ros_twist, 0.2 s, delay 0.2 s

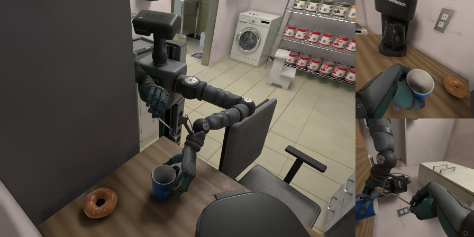R 398 215 222, 87 36 -33, -7 75 65, 0, tips 15 40 124, 21 53 125, 3 54 125, -12 49 122, -28 51 109. L 505 325 62, 58 -53 -62, -67 -74 1, 73, tips 15 -6 125, 21 -96 127, 4 -92 125, -13 -92 122, -28 -93 108. Camera 868 534 640, -71 -36 -61, -49 87 7

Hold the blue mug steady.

right_twist: {linear: {x: 0.022, y: 0.009, z: 0.114}, angular: {x: -0.24, y: -0.31, z: -0.29}}
right_gripper: {position: 0.000}
right_thumb: {thumb_x: 0.000, thumb_y: 0.000, thumb_z: 0.000}
right_index: {index_x: 0.000, index_y: 0.000, index_z: 0.000}
right_middle: {middle_x: 0.002, middle_y: -0.003, middle_z: -0.005}
right_ring: {ring_x: 0.000, ring_y: 0.000, ring_z: 0.000}
right_little: {little_x: 0.000, little_y: 0.000, little_z: 0.000}
left_twist: {linear: {x: -0.031, y: -0.017, z: 0.114}, angular: {x: -0.02, y: 0.05, z: -0.13}}
left_gripper: {position: 0.057}
left_thumb: {thumb_x: 0.005, thumb_y: 0.000, thumb_z: 0.000}
left_index: {index_x: 0.000, index_y: 0.000, index_z: 0.000}
left_middle: {middle_x: 0.000, middle_y: 0.000, middle_z: 0.000}
left_ring: {ring_x: 0.000, ring_y: 0.000, ring_z: 0.000}
left_little: {little_x: 0.000, little_y: 0.000, little_z: 0.000}
